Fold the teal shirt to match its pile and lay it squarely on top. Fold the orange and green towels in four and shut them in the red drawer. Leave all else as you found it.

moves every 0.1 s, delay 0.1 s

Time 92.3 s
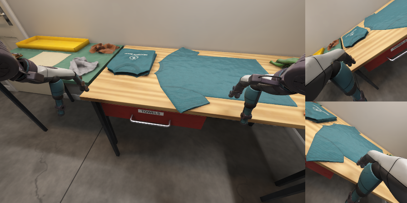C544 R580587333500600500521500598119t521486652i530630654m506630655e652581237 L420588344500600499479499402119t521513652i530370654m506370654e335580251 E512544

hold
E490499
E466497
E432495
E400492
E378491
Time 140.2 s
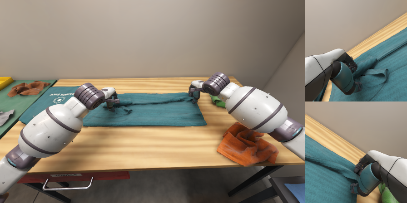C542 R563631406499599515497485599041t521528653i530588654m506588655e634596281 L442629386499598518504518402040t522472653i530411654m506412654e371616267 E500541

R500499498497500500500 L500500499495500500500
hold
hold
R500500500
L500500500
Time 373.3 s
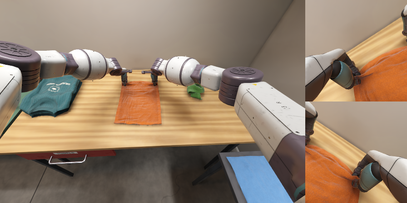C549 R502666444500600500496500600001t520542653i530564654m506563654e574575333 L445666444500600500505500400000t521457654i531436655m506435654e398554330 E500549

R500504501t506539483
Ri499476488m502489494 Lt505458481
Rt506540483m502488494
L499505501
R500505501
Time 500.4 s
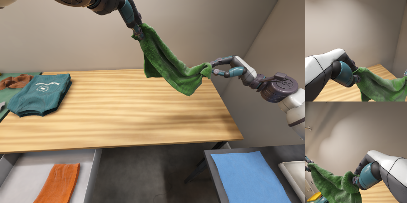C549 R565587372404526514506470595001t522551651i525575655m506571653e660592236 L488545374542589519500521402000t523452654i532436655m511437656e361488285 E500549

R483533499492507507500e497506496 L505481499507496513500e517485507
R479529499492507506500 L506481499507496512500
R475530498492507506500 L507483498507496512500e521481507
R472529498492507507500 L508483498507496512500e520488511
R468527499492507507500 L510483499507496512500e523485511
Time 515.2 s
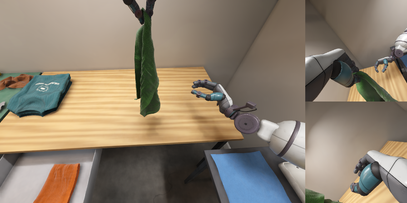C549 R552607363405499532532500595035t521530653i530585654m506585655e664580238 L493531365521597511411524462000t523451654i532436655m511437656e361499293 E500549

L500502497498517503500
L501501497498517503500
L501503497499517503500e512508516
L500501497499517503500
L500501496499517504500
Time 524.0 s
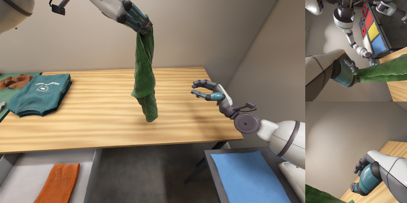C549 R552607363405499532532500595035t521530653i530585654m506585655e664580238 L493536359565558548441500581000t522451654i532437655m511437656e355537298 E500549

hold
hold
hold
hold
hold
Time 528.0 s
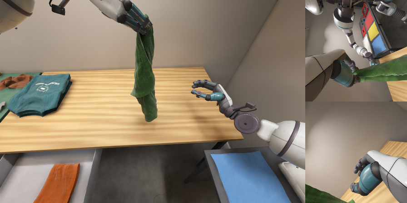C549 R552607363405499532532500595035t521530653i530585654m506585655e664580238 L493536359565558548441500581000t522451654i532437655m511437656e355537298 E500549

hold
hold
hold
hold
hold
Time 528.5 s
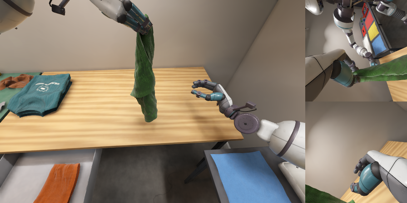C549 R552607363405499532532500595035t521530653i530585654m506585655e664580238 L493536359565558548441500581000t522451654i532437655m511437656e355537298 E500549

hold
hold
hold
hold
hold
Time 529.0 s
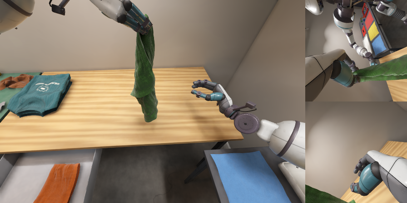C549 R552607363405499532532500595035t521530653i530585654m506585655e664580238 L493536359565558548441500581000t522451654i532437655m511437656e355537298 E500549

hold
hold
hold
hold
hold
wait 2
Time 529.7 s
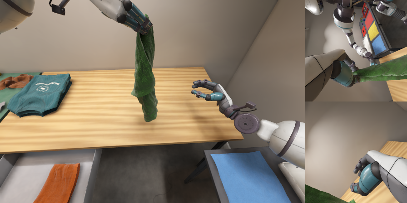C549 R552607363405499532532500595035t521530653i530585654m506585655e664580238 L493536359565558548441500581000t522451654i532437655m511437656e355537298 E500549

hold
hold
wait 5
L500500500501502499500
L499500500501505497500
L499501501502507495500
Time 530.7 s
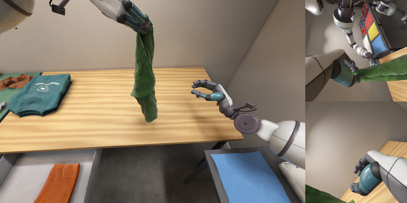C549 R552607363405499532532500595035t521530653i530585654m506585655e664580238 L493536359566558548442500581000t522451654i532437655m511437656e355538298 E500549

L499501501502509494500
L498501501502510494500
L499501501502510493500e504513504
L499501500503510493500
L499501500503510494500
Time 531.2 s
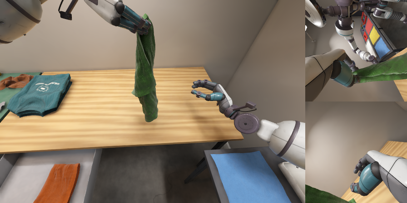C549 R552607363405499532532500595035t521530653i530585654m506585655e664580238 L493536358579548538455503589000t522451653i532437655m511437656e357545300 E500549

L499501501502510494500
L499502502502510494500e511520509
L500502501502510493500e514527511
L500501501502510493500e517530512
L500501501502510494500e519530512
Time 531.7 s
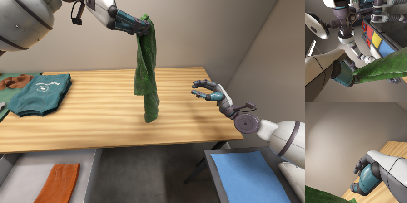C549 R552607363405499532532500595035t521530653i530585654m506585655e664580238 L493536358590537524473503596000t522451653i532437655m511437656e362555304 E500549

L499500501503510494500e520528512
L500502501503510494500e522529512
L500503501502510494500e523528512
L500500501502508495500e520521509
L500501501501506496500
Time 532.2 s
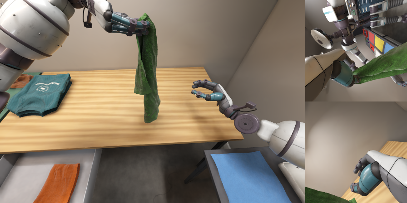C549 R552607363405499532532500595035t521530653i530585654m506585655e664580238 L492536358596525508491500600000t522452654i531437655m511437656e372571310 E500549

Le509508504
hold
hold
hold
hold
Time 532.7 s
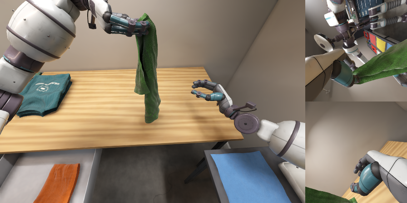C549 R552607363405499532532500595035t521530653i530585654m506585655e664580238 L492537358598522503497500600000t522452654i531437655m511437656e376575312 E500549

hold
hold
hold
L500500500
hold
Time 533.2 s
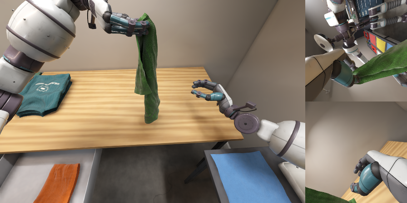C549 R552607363405499532532500595035t521530653i530585654m506585655e664580238 L492537358598522504496500600000t522452654i531437655m511437656e376575312 E500549

hold
hold
hold
hold
hold
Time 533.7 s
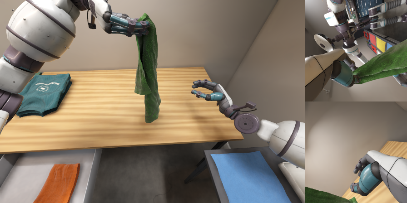C549 R552607363405499532532500595035t521530653i530585654m506585655e664580238 L492537358598522504496500600000t522452654i531437655m511437656e376575312 E500549

hold
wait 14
R495496496500498500500t500502500i500498500m500497500
R489492491500495500500t500504500i500496500m500495500
R482487486500493500500t500504500
R477484482500491499500t500504500i500497500
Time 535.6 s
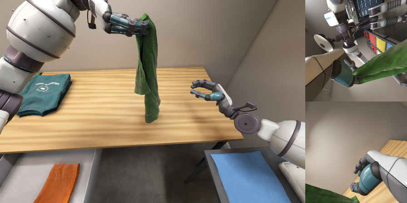C549 R550605361404499529529500596031t521532653i530584654m506583655e664580238 L492537358598522504496500600000t522452654i531437655m511437656e376575312 E500549

R474482480500490499500t500506499i500497499m500498499
R474483480500490500500t500499500i500500501m500499500
R474483480500489500500t500501500i500499500
R475483481500489500500t501507498i500495499m500497499
R479486485500492500500t500500501i500498500m500500499
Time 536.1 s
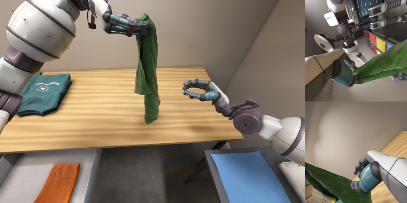C549 R536597351401500512512500599025t521536653i530581655m506580654e665577240 L492537358598522504496500600000t522452654i531437655m511437656e376575312 E500549

R484490489500494500500i500501500m500501500
R492495493t499496501i500503501
R498497498
hold
hold
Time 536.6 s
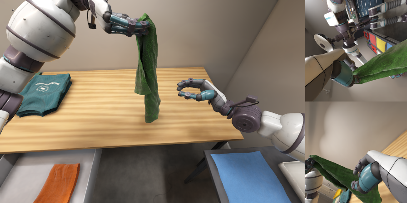C549 R530592345400500503503500600024t521536653i530580655m506580654e665575242 L492537358598522504496500600000t522452654i531437655m511437656e376575312 E500549

hold
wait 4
R497499501500502498500e499505499
R493498499500502497500e497514495
R490497495500501497500e496516495
R489495493e499500503
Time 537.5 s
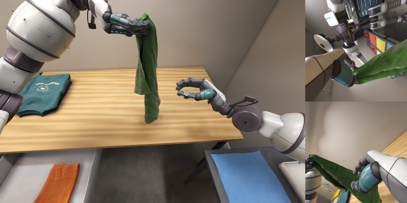C549 R528592345400502505505500600024t521536653i530580655m506580654e665577242 L492537358598522504496500600000t522452654i531437655m511437656e376575311 E500549

R489496494500502497500e503483512
R490496497500503496500
R491499498499503496500
R490498497500503496500
R487497496500503495500
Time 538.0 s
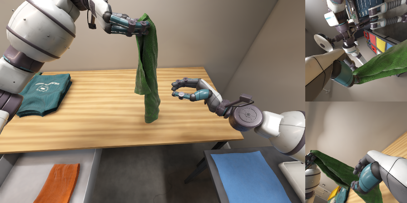C549 R523590343401507508508500600024t521536653i530580655m506580654e665571247 L492537358598522504496500600000t522452654i531437655m511437656e376575311 E500549

R483496495499504493500e497489519
R480497495499505492500e495492523
R477498496499505492500e492493528
R476499497499504493500e490490534
R475498499499503494500e488487538
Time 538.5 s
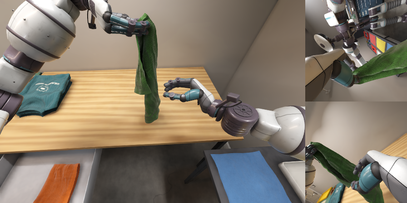C549 R514589341403519516516500599024t521536653i530580655m506580654e663566259 L492537358598522503496500600000t522452654i531437655m511437656e376575312 E500549

R476502500499502496500e485489539
R475501500e484494536
R475504501e483503531
R475505502e482509528
R478505503e483510525
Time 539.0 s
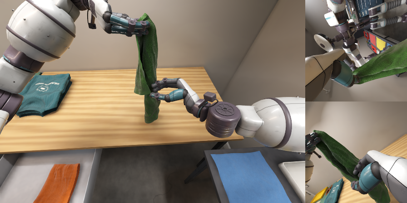C549 R501590341405525519519500598024t521536653i530580655m506580654e655563277 L492537358598522504496500600000t522452654i531437655m511437656e377575312 E500549

R483505503e486509519
R489503502e491506512
R495500501
hold
hold
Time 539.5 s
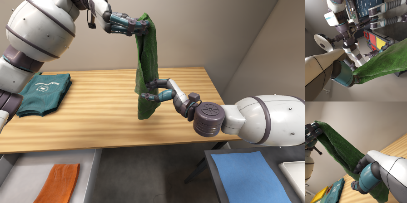C549 R493592342405525519519500598024t521536653i530580655m506580654e649566286 L492537358598522504496500600000t522452654i531437655m511437656e377575311 E500549

hold
hold
hold
hold
hold
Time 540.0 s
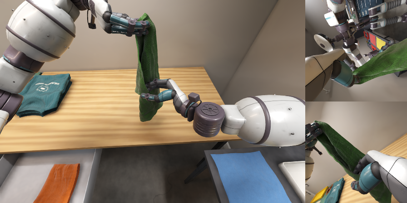C549 R493592342405525519519500598024t521536653i530580655m506580654e649566286 L492537358598522504496500600000t522452654i531437655m511437656e376575311 E500549

hold
hold
hold
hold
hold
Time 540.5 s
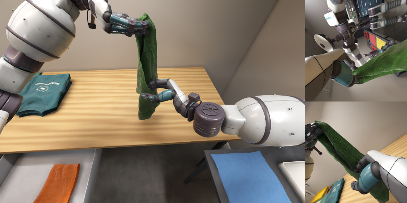C549 R493592342405525519519500598024t521536653i530580655m506580654e649566286 L492537358598522504496500600000t522452654i531437655m511437656e376575312 E500549

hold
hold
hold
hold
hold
